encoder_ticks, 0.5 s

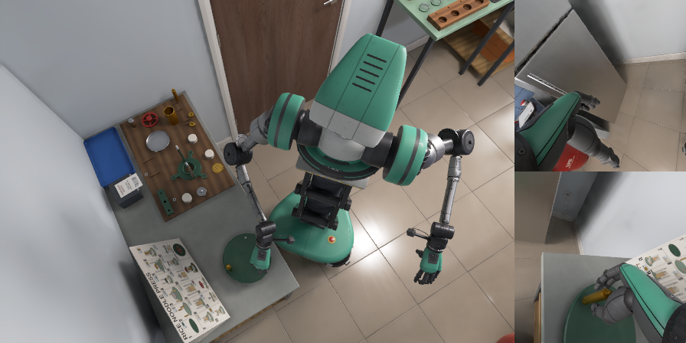R joints 12 37 -43 106 11 -60 41, 433 -146 80, -1 -3 -100, 99 14 -1, 23, tips 13 27 124, 24 64 125, 6 65 126, -10 42 58, -22 41 53. L joints -61 34 34 126 41 -41 10, 234 441 119, -1 0 -100, -98 -17 1, 96, tips 15 12 123, 21 -106 124, 4 -106 125, -13 -107 122, -28 -104 102. Torso joints 439. Base. Camera 619 -23 1609, -35 -18 -92, -35 94 -5
2184,2472,1563,3252,2172,1364,2518,23,13,27,124,24,64,125,6,65,126,-10,42,58,-22,41,53,1353,2435,2440,3478,2519,1586,2162,96,15,12,123,21,-106,124,4,-106,125,-13,-107,122,-28,-104,102,439,0,0,2048

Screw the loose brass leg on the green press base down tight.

2410,2594,1390,3102,2875,1540,1665,24,15,27,124,24,66,126,6,66,125,-10,40,65,-22,40,58,1353,2435,2440,3478,2519,1585,2162,96,15,12,123,21,-106,124,4,-106,125,-13,-107,122,-28,-104,102,439,0,0,2048
